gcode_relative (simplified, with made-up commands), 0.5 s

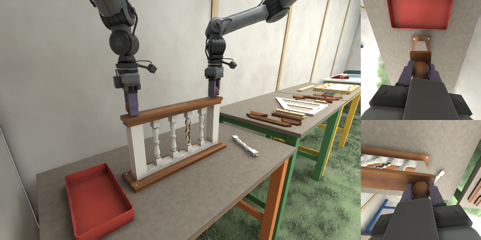R 441 -130 286, 0 0 -100, 30 -95 0, 41. L 441 290 287, 0 1 -100, 98 -20 0, 41. Base. Camera -111 524 451, 74 -59 -33, -63 -78 -2

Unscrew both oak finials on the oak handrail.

T1 G91 G1 X0.6 Y1.2 Z0.0 A0.0 B0.1 C34.4 S31.3
T2 G91 G1 X0.0 Y0.0 Z0.0 A0.0 B-0.4 C34.8 S31.0
